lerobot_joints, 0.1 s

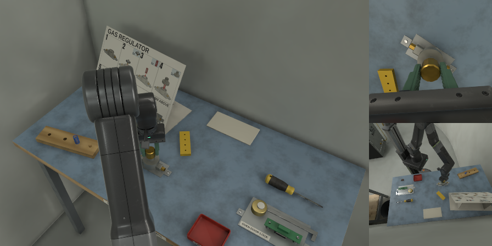R joints 14 44 86 0 49 5, 534 -187 76, -1 0 -100, 32 95 0, 35. Torso joints 492. Base. Camera -174 10 1010, 62 -29 -73, -42 -91 0
{"j1.pos": 14.2, "j2.pos": 44.4, "j3.pos": 86.4, "j4.pos": 0.0, "j5.pos": 49.3, "j6.pos": 4.7, "grip.pos": 32, "t1.pos": 491.5, "forward.pos": 0.0, "left.pos": 0.0, "turn_left.pos": 0.0}

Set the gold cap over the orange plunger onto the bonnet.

{"j1.pos": 14.0, "j2.pos": 44.4, "j3.pos": 86.5, "j4.pos": -0.4, "j5.pos": 49.5, "j6.pos": 31.8, "grip.pos": 0, "t1.pos": 491.6, "forward.pos": -0.1, "left.pos": 0.0, "turn_left.pos": 0.0}
